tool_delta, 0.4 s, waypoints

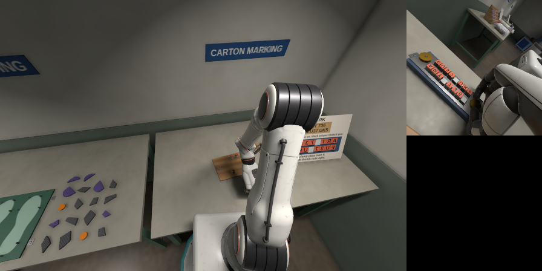R 280 804 325, 1 100 -2, 38 -2 -93, 9, tips 19 44 154, 26 87 156, 9 62 91, -14 59 81, -31 59 73. Base. Camera 826, 0 74 67, 100 0 0

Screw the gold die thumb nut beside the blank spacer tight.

R502500500500500512491t510519492i503482492m500502498r499502499l500500499 B500500500
